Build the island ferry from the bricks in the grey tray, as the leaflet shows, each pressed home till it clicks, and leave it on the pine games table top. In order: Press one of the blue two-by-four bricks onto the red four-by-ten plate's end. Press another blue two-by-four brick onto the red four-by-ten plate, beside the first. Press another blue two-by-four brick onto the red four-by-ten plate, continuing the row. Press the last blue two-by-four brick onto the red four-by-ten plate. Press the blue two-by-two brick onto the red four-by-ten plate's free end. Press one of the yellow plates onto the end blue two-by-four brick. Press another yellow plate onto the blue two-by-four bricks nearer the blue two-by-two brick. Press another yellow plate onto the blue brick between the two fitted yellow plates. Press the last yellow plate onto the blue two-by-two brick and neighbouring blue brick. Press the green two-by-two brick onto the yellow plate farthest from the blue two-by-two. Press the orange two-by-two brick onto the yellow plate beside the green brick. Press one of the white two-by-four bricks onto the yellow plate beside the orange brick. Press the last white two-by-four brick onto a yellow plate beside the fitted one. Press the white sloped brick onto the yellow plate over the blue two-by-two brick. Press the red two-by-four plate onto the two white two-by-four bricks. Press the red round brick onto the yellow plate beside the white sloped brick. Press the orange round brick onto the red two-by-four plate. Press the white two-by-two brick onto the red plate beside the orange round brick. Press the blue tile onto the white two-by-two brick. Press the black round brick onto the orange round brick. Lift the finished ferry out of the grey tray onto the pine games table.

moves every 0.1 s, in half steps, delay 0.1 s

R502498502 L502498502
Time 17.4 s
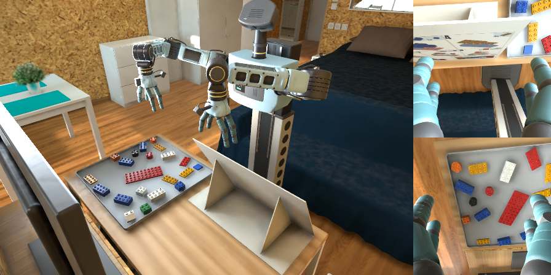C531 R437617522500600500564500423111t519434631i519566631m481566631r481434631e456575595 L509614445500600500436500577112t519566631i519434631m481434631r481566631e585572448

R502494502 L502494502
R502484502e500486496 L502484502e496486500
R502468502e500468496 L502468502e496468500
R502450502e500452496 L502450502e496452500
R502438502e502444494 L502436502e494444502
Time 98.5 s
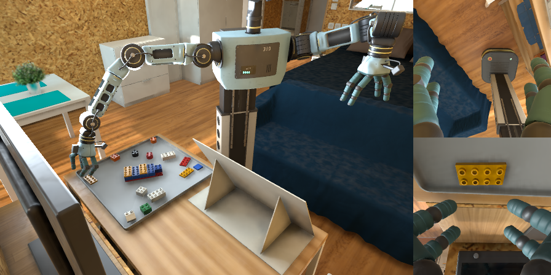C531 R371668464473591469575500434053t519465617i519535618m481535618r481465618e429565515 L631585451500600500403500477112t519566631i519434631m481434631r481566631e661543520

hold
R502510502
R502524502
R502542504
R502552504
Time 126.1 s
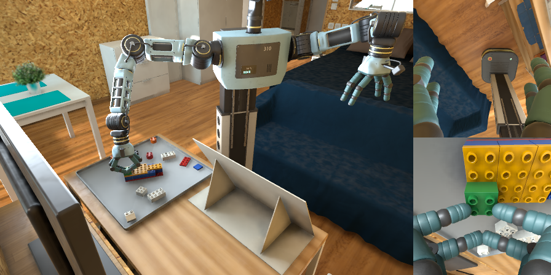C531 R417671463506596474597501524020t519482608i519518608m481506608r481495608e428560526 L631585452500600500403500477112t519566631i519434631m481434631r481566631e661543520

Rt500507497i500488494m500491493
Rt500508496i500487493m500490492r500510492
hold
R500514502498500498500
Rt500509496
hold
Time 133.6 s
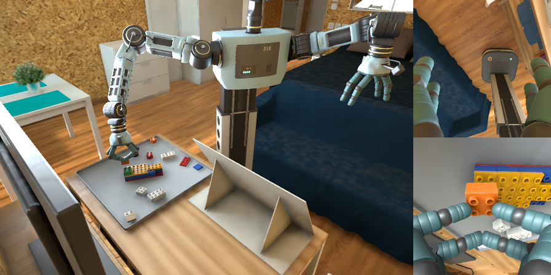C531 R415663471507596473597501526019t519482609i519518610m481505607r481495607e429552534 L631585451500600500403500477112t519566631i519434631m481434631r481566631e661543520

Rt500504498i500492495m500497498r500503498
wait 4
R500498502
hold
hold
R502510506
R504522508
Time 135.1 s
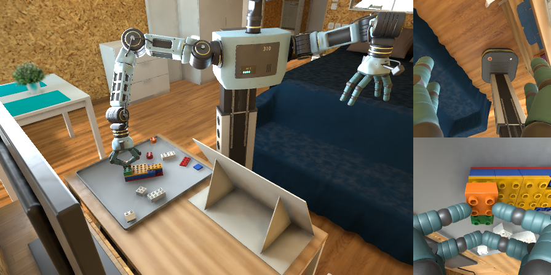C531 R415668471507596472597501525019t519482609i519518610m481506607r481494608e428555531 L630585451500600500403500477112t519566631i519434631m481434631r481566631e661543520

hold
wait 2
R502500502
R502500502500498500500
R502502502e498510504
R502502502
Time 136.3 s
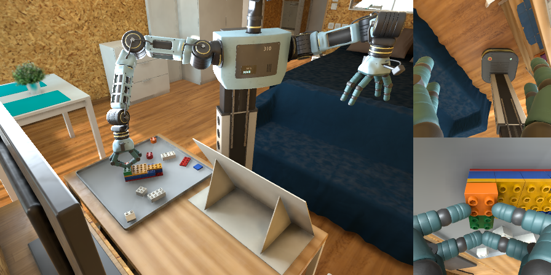C531 R416670471506596473597501526020t519481609i519517609m481506607r481494608e428557531 L631585452500600500403500477112t519566631i519434631m481434631r481566631e661543520

Rt500507497i500489493m500493495r500507495
Rt500509495i500488493m500492494r500508493
Ri500487493m500491493r500509493
Rt500510495i500486492r500509492
hold
Rt500507496i500489494m500493494r500507494
R500506502t500503498i500496498m500498498r500502498
R500502504t500499500i500501500m500501500r500499500
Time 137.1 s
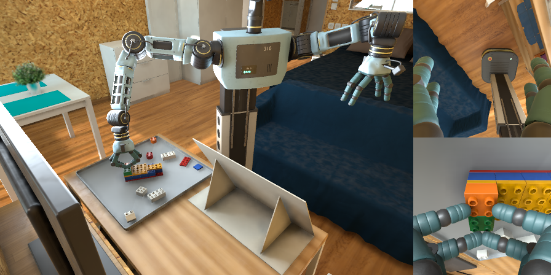C531 R416671471506596473597501526020t519481608i519518608m481506607r481494607e428558530 L631585452500600500403500477112t519566631i519434631m481434631r481566631e661543520

R500496504t500497500i500504500m500503500r500497500
R500494504t500495501i500505501m500505500r500495500
R502490502t500484510i500517510m500520505r500480505
R502486502t500486511i500516511m500526510r500474510
R502478502t500490507i500511508m500522509
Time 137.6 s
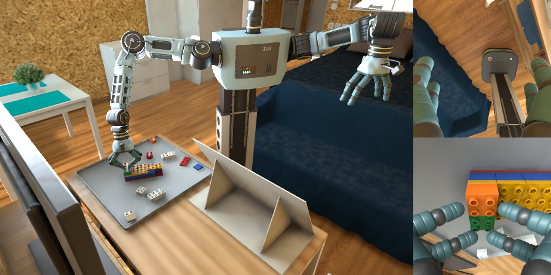C531 R415670471507596473597501526046t519468616i519531615m481522613r481478613e428557531 L630585451500600500403500477112t519566631i519434631m481434631r481566631e661543520

R504470506r500487505
R521454517500498500500
R542446534500496500500
R571456556500494500500
R595476575500490500500m500501500
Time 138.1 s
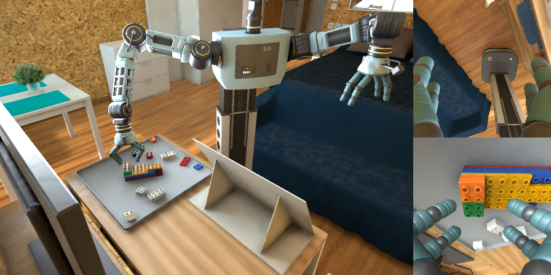C531 R421661476507596473596501527054t519465618i519535618m481534618r481465618e430548537 L630585451500600500403500477112t519566631i519434631m481434631r481566631e661543520

R609492584500488498500e524436501
R609498584500488498500e528432462
R596500573502490498500e537432406
R580500559502492496500e541446375
R569502548502494496500e535470386
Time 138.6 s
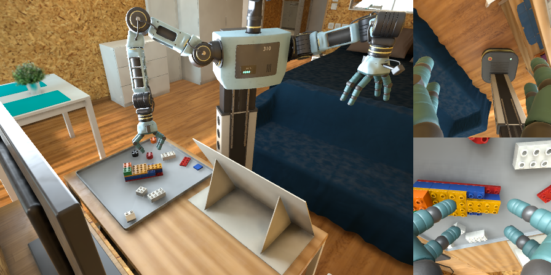C531 R441660492508596474594502535054t519465618i519535618m481535618r481465618e438532524 L631585452500600500403500477112t519566631i519434631m481434631r481566631e661543520

R565506544500494496500e523492417
R561516545500494498500
R555526547500494500500
R542530538
R527526524
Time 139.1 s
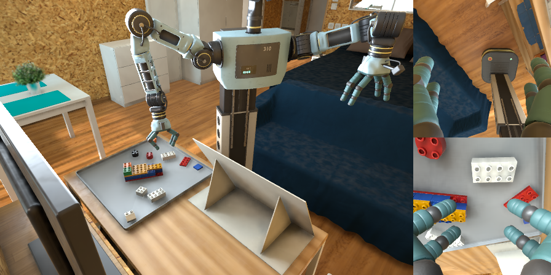C531 R454663501510596474592500538054t519465618i519535618m481535618r481465618e440535509 L631585452500600500403500477112t519566631i519434631m481434631r481566631e661543520

R513516511
hold
hold
hold
R502512504500498500500
R502526502
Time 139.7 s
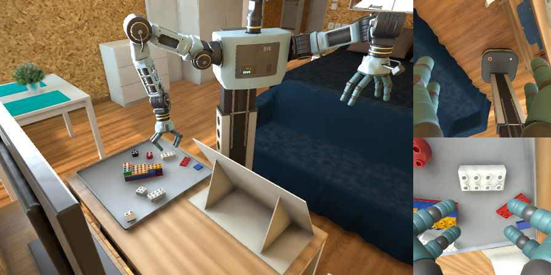C531 R455666502510596474592500539054t519465618i519535618m481535618r481465618e439538508 L631585451500600500403500477112t519566631i519434631m481434631r481566631e661543520

R502544502
R502552502
R500548504
R500536504
R500520502
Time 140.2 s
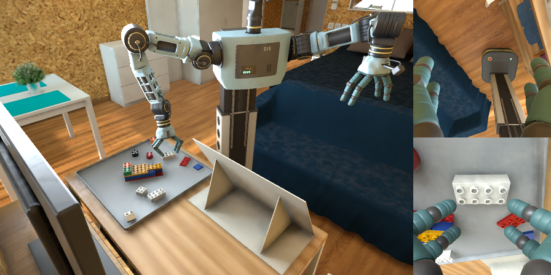C531 R456675502511596474592500539054t519465618i519535618m481535618r481465618e434549507 L631585451500600500403500477112t519566631i519434631m481434631r481566631e661543520

hold
hold
hold
hold
Rt500508494i500501500m500492494r500507494
Rt500505497m500489491r500511491
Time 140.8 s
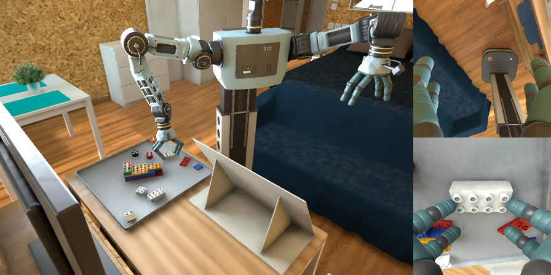C531 R456677502510596475592500539054t519465618i519535618m481535617r481466618e434550507 L631585451500600500403500477112t519566631i519434631m481434631r481566631e661543520

Rt500499501m500490492
Rt500502500i500492498m500498501r500502501
Rm500501504r500499504
Rt500507495i500489494m500498500r500502500
Rt500508496i500490495m500496498r500504498
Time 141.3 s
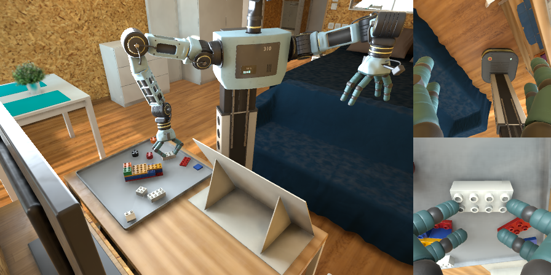C531 R456677502510596475592500539046t519469615i519532616m481526613r481474613e434550507 L631585451500600500403500477112t519566631i519434631m481434631r481566631e661543520

Rt500508496i500491496m500495497r500505497
R500498502i500489495m500496498r500504498
R500486502t500508496i500488495
R500468502t500509496i500487495m500497499r500503499
R498434500500496500500i500486494
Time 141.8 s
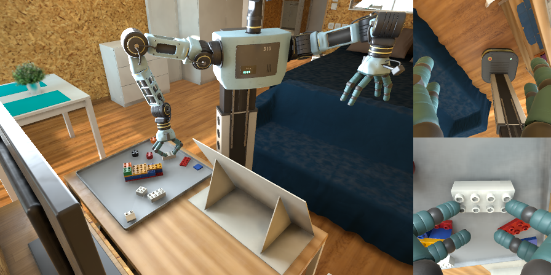C531 R456676502511596475592500539046t519470614i519532616m481521610r481479610e435547507 L631585451500600500403500477112t519566631i519434631m481434631r481566631e661543520

R496410494500490500500t500509495i500484493m500497499r500503499
R487416483500472498500e538404532
R474438471500456498500t500510495i500483492m500497499r500503499e525430545
R458460460500440500500e523458513
R443478451498426504500t500511494i500481491m500497498r500503498e535480448
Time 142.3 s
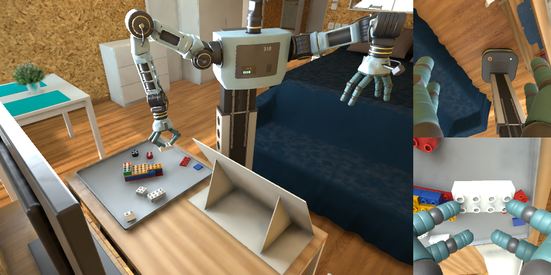C531 R453660498516596477583499555046t519470614i519533616m481517609r481483609e442531512 L631585452500600500403500477112t519566631i519434631m481434631r481566631e661543520

R437490444500414502500e548504399
R440498441502406500500t500512494i500479490m500497498r500502498e550522389
R440500441502402500500
R439500443500402500500
R437500446498408500500
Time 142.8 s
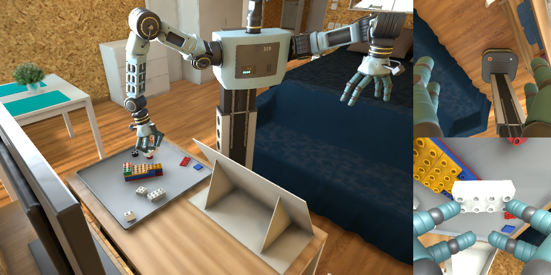C531 R440659486526596491532500595046t519470614i519533616m481514607r481485607e451534492 L631585451500600500403500477112t519566631i519434631m481434631r481566631e661543520

R441504453498418500500
R450510461500434500500
R464512472500452502500
R477510481498470502500
hold
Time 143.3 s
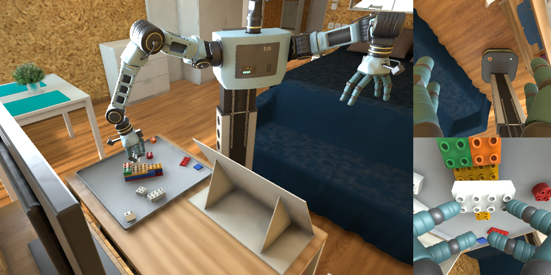C531 R428661476527596506477500597046t519470614i519533616m481513607r481486607e452543486 L630585451500600500403500477112t519566631i519434631m481434631r481566631e661543520

R496502500498494500500t500509496i500483492m500504502r500497502
R500500502t500506497i500488494m500508504r500493504
hold
R502498502i500487494
Rm500501500r500499500
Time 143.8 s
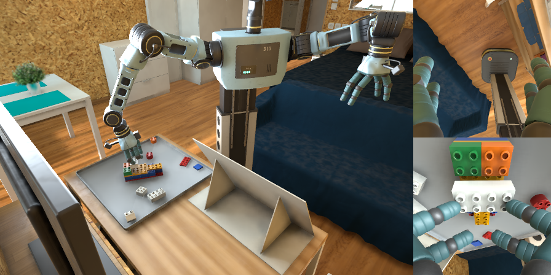C531 R428661476527596506475501597046t519470614i519533616m481521610r481479610e451543486 L631585451500600500403500477112t519566631i519434631m481434631r481566631e661543520

Rt500508497i500484493m500498499r500502499
R502506502t500510496i500482491m500495498r500505498
R506518500502500502500t500511495i500480490m500494497r500506497
R506526500t500512495i500479489m500494497r500506497
R502528500t500512494i500478488
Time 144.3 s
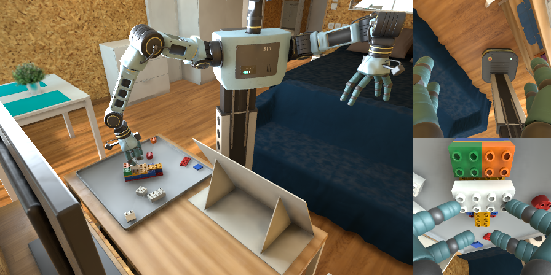C531 R428664476526596507475500597046t519470614i519533616m481515608r481485608e451545485 L631585451500600500403500477112t519566631i519434631m481434631r481566631e661543520

R500522500t500509496i500483492m500502501r500498501
Rt500506498i500488494m500508504r500492504
hold
Ri500487494m500505502r500495502
Rt500507497i500487494m500501500r500499500
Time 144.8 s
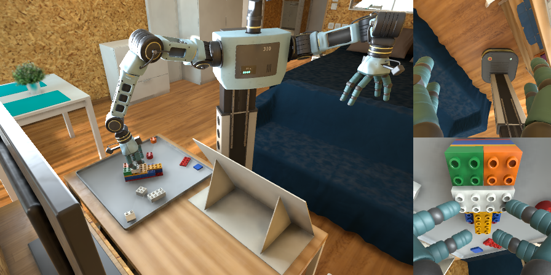C531 R428667475526596507475500597046t519469614i519532616m481521610r481479610e450548485 L631585451500600500403500477112t519566631i519434631m481434631r481566631e661543520

R500498502t500509496i500485493m500497499r500503499
Rt500510495i500483491m500495497r500505497
Rt500511495i500481490m500494497r500506497
R500500504t500513494i500479489m500495497r500505497
Rm500496498r500504498
R502502502t500511494i500481490m500500501r500500501
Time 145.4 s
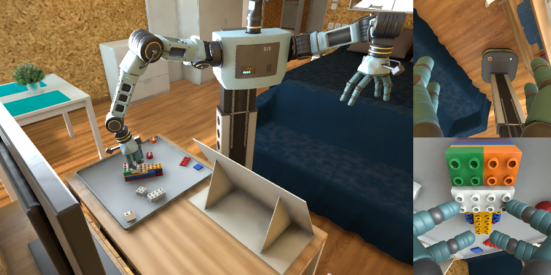C531 R428667476526596507475500597046t519469614i519532616m481515607r481485607e450548485 L631585451500600500403500477112t519566631i519434631m481434631r481566631e661543520

R502504502t500508496i500486493m500506503r500494503
R502510502t500507497i500488494m500507503r500493503
R502516504
R502522504i500487494m500502501r500498501
R504526504t500508496i500486493m500499499r500501499
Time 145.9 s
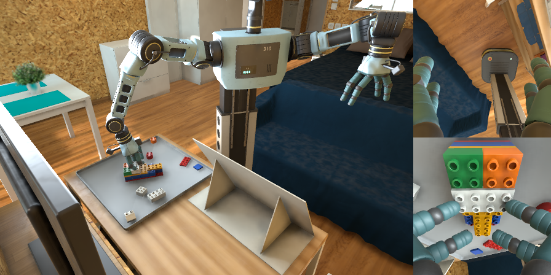C531 R428668476526596507475500597046t519469614i519532616m481520610r481480610e450549484 L631585452500600500403500477112t519566631i519434631m481434631r481566631e661543520

R502528504t500510496i500484492m500497499r500503499
Rt500512494i500483493m500495498r500505498
Rt500513493i500481492m500495498r500505498
Rt500514492i500480490m500495497r500505497
Rm500497498r500503498
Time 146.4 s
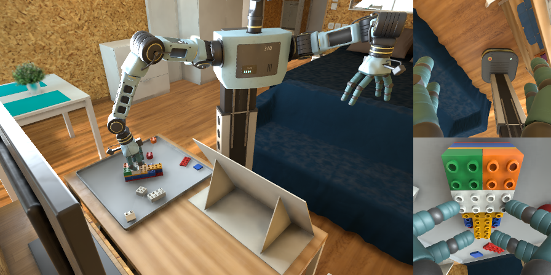C531 R428669476524597507475499597046t519469614i519532615m481516608r481484608e450550484 L632585452500600500403500477112t519566631i519434631m481434631r481566631e661543520

Rt500514493i500480491m500499499
R502516504t500507497i500490496r500500501
R500506502t500499500i500501500m500501501r500498501
R500500502t500496503i500504503m500504501r500496501e492498508
R500498502t500492506i500507506m500506501r500494501
